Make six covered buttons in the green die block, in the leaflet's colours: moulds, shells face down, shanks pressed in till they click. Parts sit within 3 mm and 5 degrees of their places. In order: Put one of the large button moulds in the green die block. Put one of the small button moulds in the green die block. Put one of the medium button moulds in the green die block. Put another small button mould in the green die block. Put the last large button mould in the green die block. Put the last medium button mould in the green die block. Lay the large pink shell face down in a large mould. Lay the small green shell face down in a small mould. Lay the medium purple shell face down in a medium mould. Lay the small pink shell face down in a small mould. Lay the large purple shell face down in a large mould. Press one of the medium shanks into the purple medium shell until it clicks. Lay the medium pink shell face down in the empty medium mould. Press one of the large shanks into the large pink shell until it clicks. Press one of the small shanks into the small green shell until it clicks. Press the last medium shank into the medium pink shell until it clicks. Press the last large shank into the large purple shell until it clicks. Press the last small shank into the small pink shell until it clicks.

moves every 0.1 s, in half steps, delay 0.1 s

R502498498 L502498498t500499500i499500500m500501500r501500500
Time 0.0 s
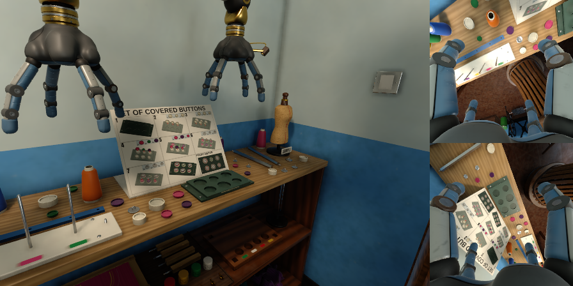C516 R515510447500600500446500416195t500390679i609500679m500609679r391500679e450403375 L425521372500600500554500584195t500610679i610500679m500390679r390500679e386435276

R510524502t500506500i494500500m500494500r506500500 L506520485t500494500i494500500m500506500r506500500
R522562509t500512500i489500500m500489500r511500500 L513554466t500488500i488500500m500512500r512500500
R530586514t500511500i489500500m500489500r511500500e511566545 L519576455t500489500i488500500m500512500r512500500
R533592515t500509500i489500500m500489500r511500500e513568547 L521580452t500491500i489500500m500511500r511500500
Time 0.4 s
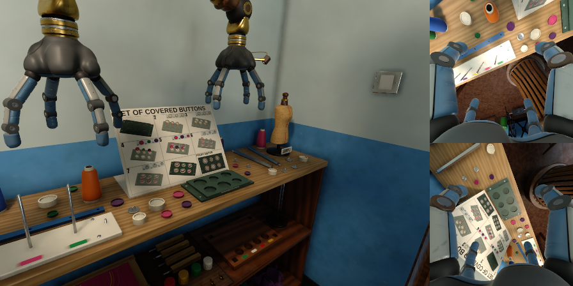C516 R518520449500600499446499416182t500399679i601500679m500601679r399500679e450409378 L427529367500600500554500584182t500601679i601500679m500399679r399500679e386438274

R535592515t500506500i489500500m500489500r511500500e516570542 L521580448t500494500i489500500m500511500r511500500e502526484
R534592513t500505500i489500500m500489500r511500500e520572539 L520580446t500495500i489500500m500511500r511500500e503548467
R534592513t500505500i489500500m500489500r511500500e522570537 L520576446t500495500i489500500m500511500r511500500e508564458
R536590513t500507500i489500500m500489500r511500500e525574535 L522576442t500493500i489500500m500511500r511500500
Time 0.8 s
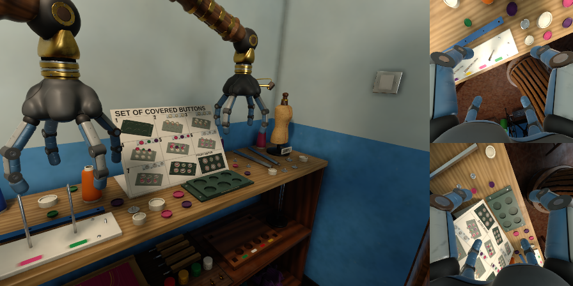C516 R525541453500600499446499416161t500407679i588500679m500588679r412500679e455424389 L431547356500600500554500584160t500592679i588500679m500412679r412500679e386447267

R538590512t500508500i489500500m500489500r511500500e529572534 L519574438t500492500i489500500m500511500r511500500
R539590514t500508500i489500500m500489500r511500500e531570532 L518572435t500491500i488500500m500512500r512500500
R535572519t500508500i489500500m500489500r511500500e531558530 L518562429t500491500i488500500m500512500r512500500
R530544524t500509500i489500500m500489500r511500500e526538526 L517554423t500491500i488500500m500512500r512500500
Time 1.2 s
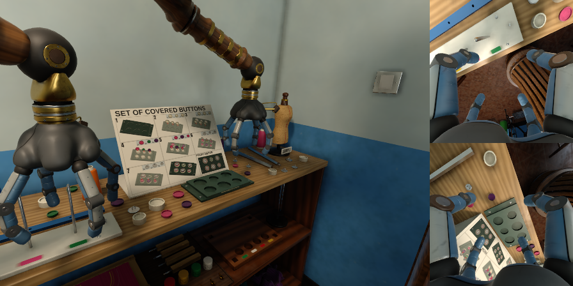C516 R533562457500600499446499416139t500417679i575500679m500575679r425500679e462440398 L435564342500600500554500584137t500583679i574500679m500426679r426500679e388458258

R519518519t500509500i488500500m500488500r512500500 L511536413t500491500i488500500m500512500r512500500
R509504507t500509500i488500500m500488500r512500500 L504516404t500491500i488500500m500512500r512500500
Rt500509500i488500500m500488500r512500500 L495500402t500491500i488500500m500512500r512500500
Rt500511500i487500500m500487500r513500500 L493492400t500489500i488500500m500512500r512500500
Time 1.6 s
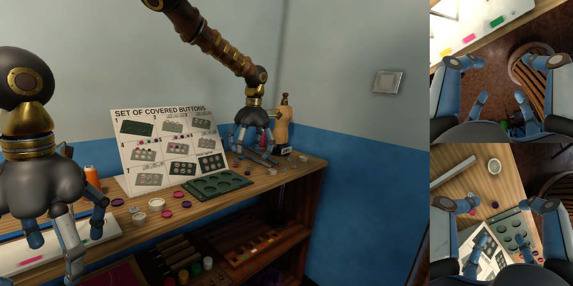C516 R536566460500600499446499416114t500428679i562500679m500562679r438500679e466445403 L437570323500600500554500584112t500571679i560500679m500440679r440500679e388461243

Rt500512500i487500500m500487500r513500500 L494484406t500488500i487500500m500512500r513500500
Rt500512500i487500500m500487500r513500500 L495476414t500488500i487500500m500513500r513500500
Rt500513500i487500500m500487500r513500500 L497478440t500487500i487500500m500513500r513500500
Rt500513500i487500500m500487500r513500500 L500490476t500487500i494500500m500506500r506500500
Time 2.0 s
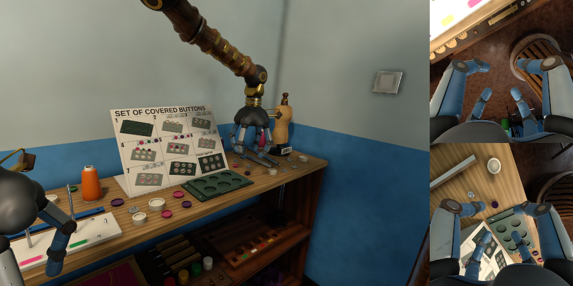C516 R536566460500600500446500416085t500442679i547500679m500547679r453500679e466445402 L435566303500600501554499584083t500557679i546500679m500454679r454500679e386454224

Rt500513499i494500499m500494499r506500499 Lt500487500i495500500m500505500r505500500
Rt500513499i495500499m500495499r505500499 Li498500500
Rt500503499i497500499m500497499r503500499 Lt500492497i485500495m500515495r515500495
Rt500507497i485500495m500485495r515500495 Lt500497500i499500500m500501500r501500500
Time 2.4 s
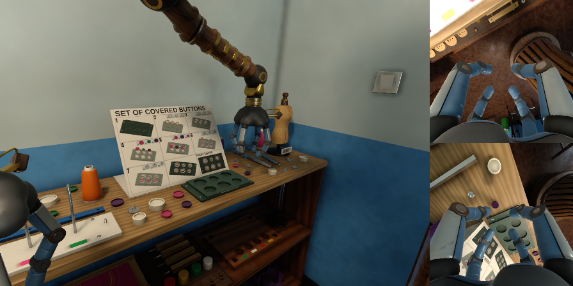C516 R536566460500600500446500416059t500458679i537500679m500537679r463500679e466445402 L435566302500600500554500584062t500543679i539500679m500461679r461500679e386452221

Rt500502500i499500500m500499500r501500500 L502498498t500495499i494500498m500506498r505500498
R503496495 L503498495t500488496i488500494m500512494r512500494
Rt500501502 Lt500499500i504500501m500496501r496500501
Rt500503501
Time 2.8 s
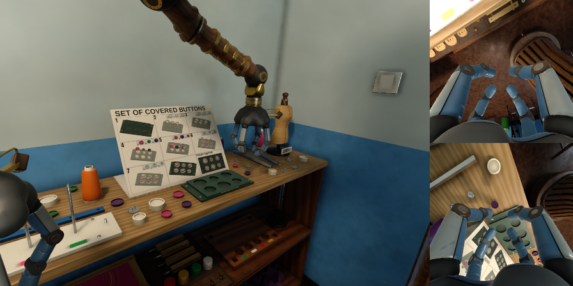C516 R536565460500600500446500416053t500461678i534500678m500534678r466500678e466445402 L435566302500600500554500584041t500533676i528500675m500472675r472500675e386452221

Rt500507497i489500496m500489496r511500496 Lt500506503
Rt500516492i475500488m500475488r525500488 L502498500
Rt500500501i502500501m500502501r498500501 B500500499
B501497491
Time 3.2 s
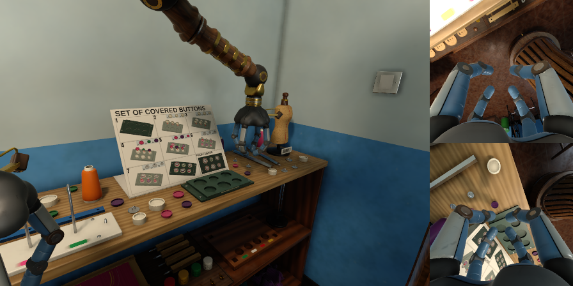C516 R536565460500600500446500416029t500472674i520500672m500520672r480500672e466445402 L435566302500600500554500584057t500539679i538500679m500462679r462500679e386452221

Li501500500 B503492478
Rt500497501 B505486464
B507481451
B508478441
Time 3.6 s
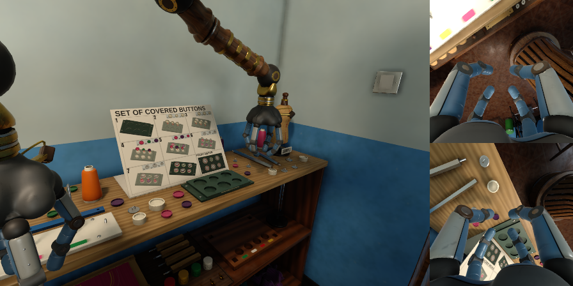C516 R552565463500600500439500421051t500464679i535500679m500535679r465500679e475445410 L438566314500600500561499579057t500539679i539500679m500462679r462500679e383452235

B508475434
B508474430
B509474430
B508475433
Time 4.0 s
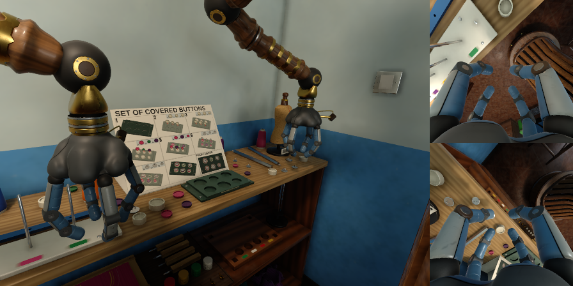C516 R594566469500600500424500435052t500464679i536500679m500536679r464500679e505445432 L451566347500600500576500565057t500539679i539500679m500462679r462500679e381452278

B507477438
B507481446
B506485458
B504490472
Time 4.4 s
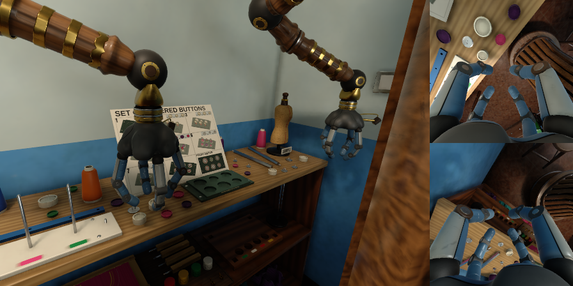C516 R630566466499600500414499450052t500464679i536500679m500536679r464500679e538445446 L468565372500600500586500550057t500539679i539500679m500462679r462500679e386452319

B502495486
hold
hold
hold
